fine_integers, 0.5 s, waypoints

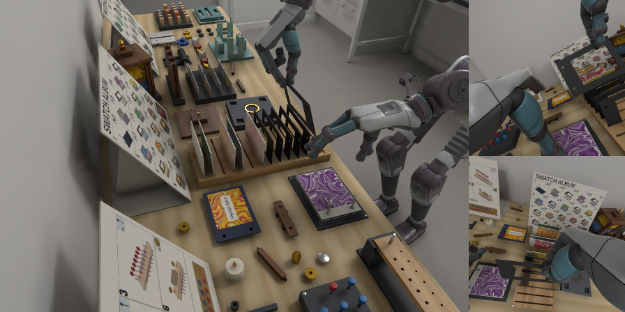R 802 -12 237, -16 34 -93, 88 -38 -29, 0, tips 22 49 153, 26 66 155, 9 56 79. L 788 196 151, 42 -17 -89, -89 11 -44, 119, tips 21 23 147, 29 -138 150, 6 -139 149. Base. Camera 1244 590 650, -33 -66 -67, -89 45 -1
80220,-1244,23749,-23324,-14794,-635,0,2182,4906,15285,2576,6583,15531,882,5594,7890,78844,19585,15053,-18636,21682,-6080,11900,2150,2295,14672,2937,-13770,15023,576,-13922,14937,0,0,0

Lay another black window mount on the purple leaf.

87597,5379,22613,-22027,-13133,1934,59,2557,6691,14598,2816,4785,14832,883,5620,7897,78871,19378,20597,-16155,19031,-8546,11900,2137,2293,14670,2962,-14242,14662,583,-13903,14913,-6,-23,-3
